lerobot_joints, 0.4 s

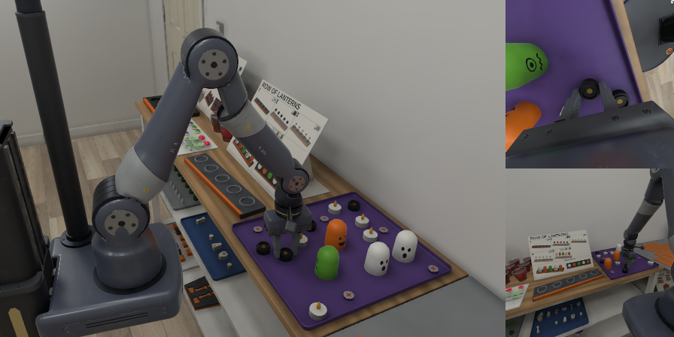R joints 0 37 104 0 38 -89, 444 -3 25, 0 0 -100, -100 2 0, 36. Torso joints 518. Base. Camera 108 -792 738, 26 84 -48, 96 -28 2
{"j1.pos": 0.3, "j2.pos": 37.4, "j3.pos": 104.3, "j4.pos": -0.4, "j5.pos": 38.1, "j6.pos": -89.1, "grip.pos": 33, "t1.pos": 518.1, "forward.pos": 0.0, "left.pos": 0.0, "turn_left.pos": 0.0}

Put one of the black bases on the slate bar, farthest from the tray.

{"j1.pos": -1.2, "j2.pos": 33.6, "j3.pos": 104.6, "j4.pos": -0.4, "j5.pos": 41.5, "j6.pos": -87.6, "grip.pos": 25, "t1.pos": 518.1, "forward.pos": 0.1, "left.pos": -0.1, "turn_left.pos": 0.0}
